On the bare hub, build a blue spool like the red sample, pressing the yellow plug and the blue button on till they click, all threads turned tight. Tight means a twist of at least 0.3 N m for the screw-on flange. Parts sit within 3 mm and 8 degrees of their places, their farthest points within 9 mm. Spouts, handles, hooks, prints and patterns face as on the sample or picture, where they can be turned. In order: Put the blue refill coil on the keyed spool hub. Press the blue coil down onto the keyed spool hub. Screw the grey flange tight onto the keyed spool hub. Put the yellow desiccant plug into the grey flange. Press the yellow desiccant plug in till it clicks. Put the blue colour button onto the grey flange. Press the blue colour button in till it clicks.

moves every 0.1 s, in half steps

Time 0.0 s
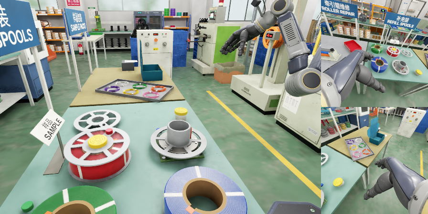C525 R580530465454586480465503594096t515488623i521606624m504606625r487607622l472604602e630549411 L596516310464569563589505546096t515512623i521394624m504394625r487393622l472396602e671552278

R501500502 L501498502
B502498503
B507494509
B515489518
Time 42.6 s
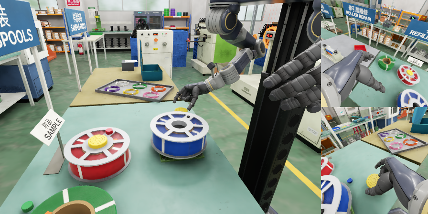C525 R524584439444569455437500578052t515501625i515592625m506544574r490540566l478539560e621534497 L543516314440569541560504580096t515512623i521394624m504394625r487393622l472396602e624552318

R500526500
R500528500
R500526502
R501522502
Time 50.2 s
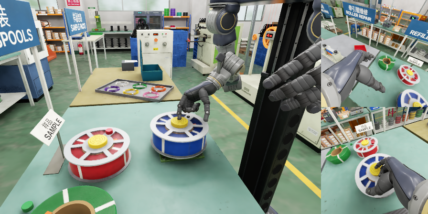C525 R526571386484571432408513536049t515503624i516590625m506543574r490540566l479539559e589569474 L543516314440569541560504580096t515512623i521394624m504394625r487393622l472396602e624552318

R501520502
R502526500
R500534498i497501500
R500538498i497502500
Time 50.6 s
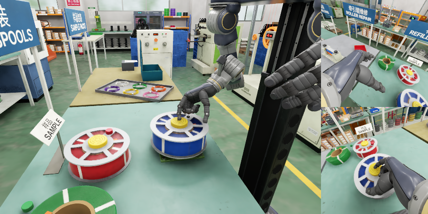C525 R526573387480570431408510537048t515503624i520588626m506543574r490540566l479539559e592567476 L544515315440569541560505580096t515512623i521394624m504394625r487393622l472396602e624552318

R501544496i495503500
R501546494i493504500
R500544492i491504499
Ri489505499
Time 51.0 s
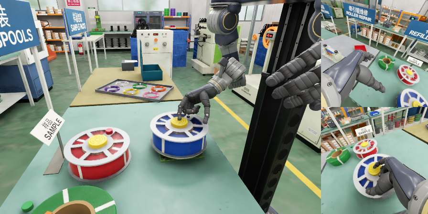C525 R526573387478569431407508537048t515503624i522588626m506543574r490540566l479539559e595566477 L544515315440569541559505580096t515512623i521394624m504394625r487393622l472396602e624552318

Ri488505499
R498534491
R498518491i487506498
R498504493i487505498
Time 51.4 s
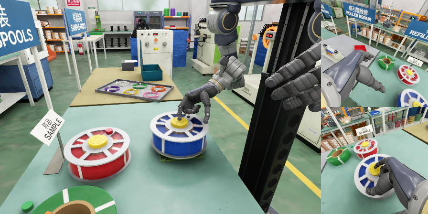C525 R526572386480570431407509536049t515503624i517590626m506543574r490540566l479539559e593567476 L544516314440569541559505580096t515512623i521394624m504394625r487393622l472396602e624552318

R497490497i488504498
R500480502
R501472504
R501474504i501498500
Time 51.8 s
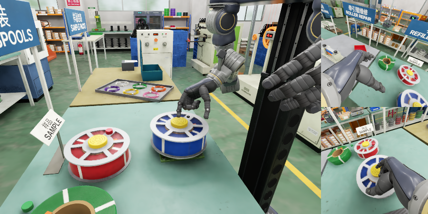C525 R526568385483571432408513536051t515503624i511594625m506543574r490540566l479539559e586570472 L543516314440569541560504580096t515512623i521394624m504394625r487393622l472396602e624552317

R501488502i503497500
Ri503497500
hold
Ri501499500
hold
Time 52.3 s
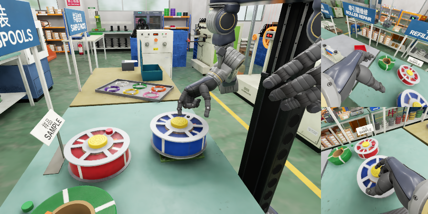C525 R526567385484571432408514536049t515503624i514591625m506543574r490540566l479539559e584571472 L543516314440569541560504580096t515512623i521394624m504394625r487393622l472396602e624552317

R501496504
R501478502e475508486
R500466502e459512476
R499476504e471508483
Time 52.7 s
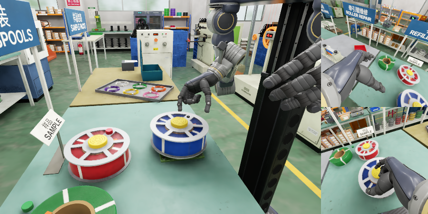C525 R526562386484571432408513536049t515503624i515590625m506543574r490540566l479539559e580572469 L543516314440569541560504580096t515512623i521394624m504394625r487393622l472396602e624552317

Re491502494
hold
hold
hold
hold
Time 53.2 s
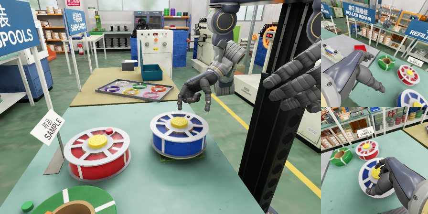C525 R526562386484571432408514536049t515503624i515590625m506543574r490540566l479539559e579572468 L543516314440569541560504580096t515512623i521394624m504394625r487393622l472396602e624552317

B500500501
B500501502
hold
hold
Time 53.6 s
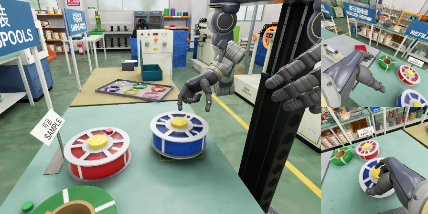C525 R526562385484571432408514536049t515503624i515590625m506543574r490540566l479539559e579572468 L544516314440569540559504580096t515512623i521394624m504394625r487393622l472396602e625552317

hold
hold
R501484504e508500483
R501468502e525496465
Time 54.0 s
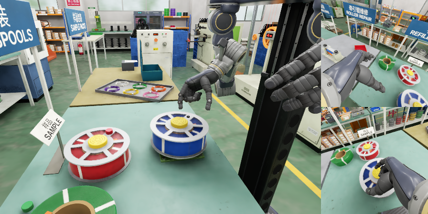C525 R526560385484571432408514536049t515503624i515590625m506543574r490540566l479539559e579572466 L543516314440569540559504580096t515512623i521394624m504394625r487393622l472396602e625552317

R501452502e555484443
R502440500e573472427
R500444502e560470428
R499456504e530480445
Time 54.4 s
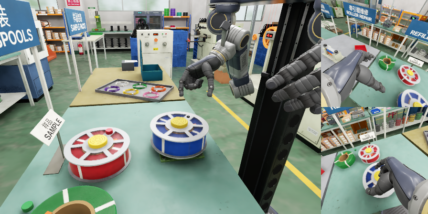C525 R527548385484571432408514536049t515503624i515590625m506543574r490540566l479539559e593567452 L544516314440569541559504580096t515512623i521394624m504394625r487393622l472396602e625552317

R499474504e509492471
hold
hold
hold
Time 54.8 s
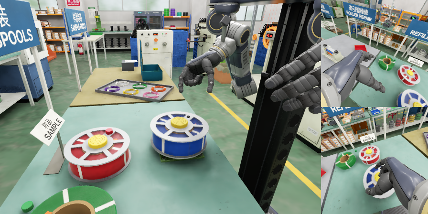C525 R526546385484571432408514536049t515503624i515590625m506543574r490540566l479539559e594566448 L543516314440569540559504580096t515512623i521394624m504394625r487393622l472396602e625552317

hold
hold
hold
R498498501501498502500
R492496500502492507500e500500502
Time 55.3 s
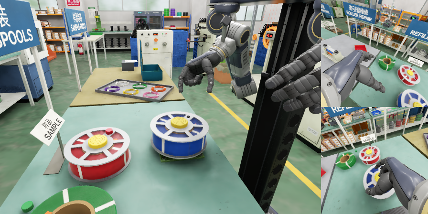C525 R526546385484572432407512534049t515503624i515590625m506543574r490540566l479539559e594566448 L544516314440569540559504580096t515512623i521394624m504394625r487393622l472396602e625552317

R486494499503488513500e499500504
R477492501506484518500e499502506
R472496504510480519500e494504507
R471512511511482513500e488508516
